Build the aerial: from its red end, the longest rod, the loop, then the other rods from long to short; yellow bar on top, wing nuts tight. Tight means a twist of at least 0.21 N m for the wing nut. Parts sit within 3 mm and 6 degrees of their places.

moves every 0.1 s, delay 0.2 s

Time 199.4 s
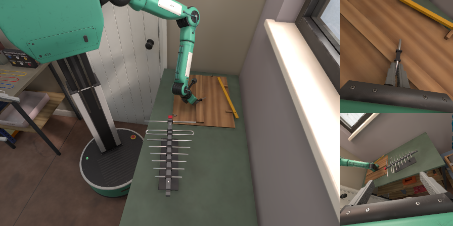C548 R387609343587547514492541409110e281635387 L548718466553579532551500414006e528606509

L496465491
L492462480500501500500
L489464467500503500500
L486469459500504500500
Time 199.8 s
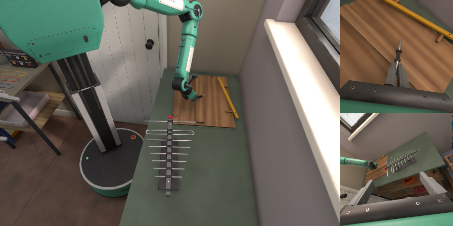C548 R387609343587547514492541409110e281635387 L547707463553579531551500414006e531599511

L484472456500505499500
L483476454500505499500
L484479453500505500500
L483482451500506500500
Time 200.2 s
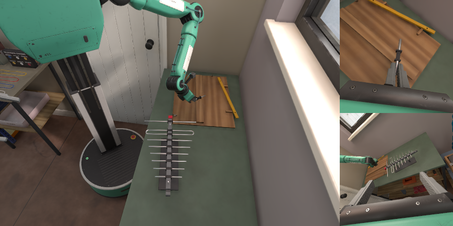C548 R387609343587547514492541409110e281635387 L540693445555579528545500411006e532601507

L483485450500506500500
L483490450500506499500
L482494450499506499500
L482496450499507500500
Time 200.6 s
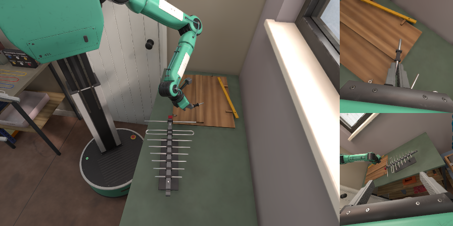C548 R387609343587547514492541409110e281635387 L532686423557579523537501407006e530612496

L482498449500507500500
L482499449500506500500
L482499448499507500500
L482499449499507500500
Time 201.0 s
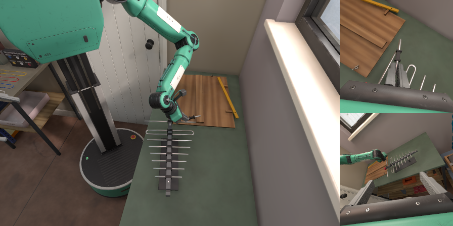C548 R387609343587547514492541409110e281635387 L524685400559579518528501404006e526624478

L482500450500506500500
L482500450500506500500
L482499449499507500500
L482499449499507500500
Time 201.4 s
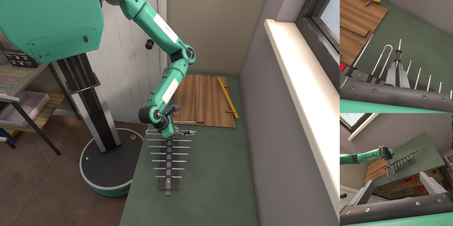C548 R387609343587547514492541409110e281635387 L516685377561579512518501402006e520631459

L482499450499506500500
L482499450499506500500
L482499449500506500500
L482499449500505500500
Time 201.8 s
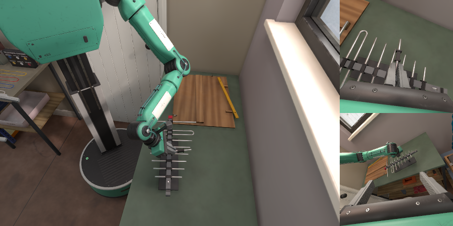C548 R387609343587547514492541409110e281635387 L508685355561579506509500400006e512633439

L483499451499505500500
L483499453499505500500
L484501457499504500500
L489508469499503500500
